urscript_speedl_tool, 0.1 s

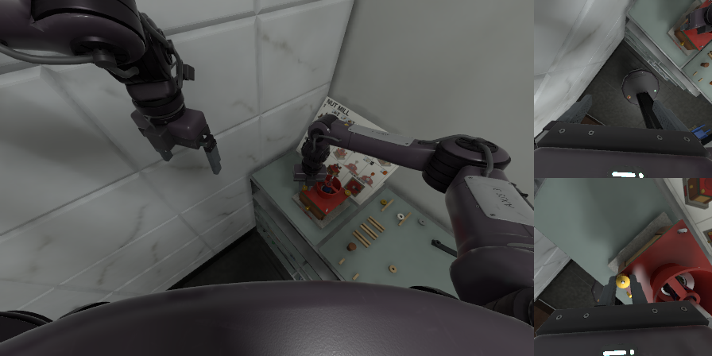R 151 625 394, 0 100 0, 100 0 -2, 23. L -163 304 258, 0 100 0, 95 0 -30, 110. Base. Camera 744, 0 82 58, 100 0 0

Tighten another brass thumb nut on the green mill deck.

speedl(in_tool([0.000, 0.000, 0.000, 0.00, 0.00, 0.00]), a=5) # right
rq_move(178) # right
speedl(in_tool([0.000, 0.000, 0.000, 0.00, 0.00, 0.00]), a=5) # left
rq_move(0) # left
set_base([0.000, 0.000, 0.00])
